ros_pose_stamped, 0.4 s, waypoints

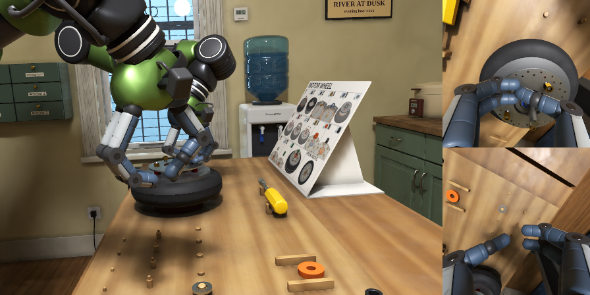R 444 -382 169, 0 0 -100, -85 -52 0, 16, tips 0 -17 130, 12 16 131, -12 16 131. L 480 -26 105, 0 0 -100, -91 -41 0, 0, tips 0 6 127, 12 -4 128, -12 -4 128. Base. Camera 486 -800 284, 7 98 -18, 100 -8 -4
right_pose: {position: {x: 0.4443, y: -0.3825, z: 0.1688}, orientation: {x: 0.873, y: -0.489, z: -0.001, w: 0.000}}
right_gripper: {position: 0.0158}
right_thumb: {thumb_x: 0.0000, thumb_y: -0.0172, thumb_z: 0.1296}
right_index: {index_x: 0.0115, index_y: 0.0156, index_z: 0.1306}
right_middle: {middle_x: -0.0115, middle_y: 0.0157, middle_z: 0.1308}
left_pose: {position: {x: 0.4804, y: -0.0262, z: 0.1048}, orientation: {x: -0.841, y: 0.542, z: -0.001, w: 0.002}}
left_gripper: {position: 0.0000}
left_thumb: {thumb_x: 0.0000, thumb_y: 0.0065, thumb_z: 0.1270}
left_index: {index_x: 0.0115, index_y: -0.0040, index_z: 0.1283}
left_middle: {middle_x: -0.0115, middle_y: -0.0037, middle_z: 0.1280}
base: {forward: 0.0000, left: 0.0000, turn_left: 0.000}

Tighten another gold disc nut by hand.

right_pose: {position: {x: 0.4447, y: -0.3823, z: 0.1688}, orientation: {x: 0.873, y: -0.489, z: -0.001, w: 0.001}}
right_gripper: {position: 0.0165}
right_thumb: {thumb_x: 0.0000, thumb_y: -0.0167, thumb_z: 0.1299}
right_index: {index_x: 0.0115, index_y: 0.0155, index_z: 0.1307}
right_middle: {middle_x: -0.0115, middle_y: 0.0160, middle_z: 0.1309}
left_pose: {position: {x: 0.4817, y: -0.0251, z: 0.1062}, orientation: {x: -0.832, y: 0.554, z: 0.002, w: 0.001}}
left_thumb: {thumb_x: 0.0000, thumb_y: 0.0044, thumb_z: 0.1261}
left_index: {index_x: 0.0115, index_y: -0.0050, index_z: 0.1283}
left_middle: {middle_x: -0.0115, middle_y: -0.0046, middle_z: 0.1280}
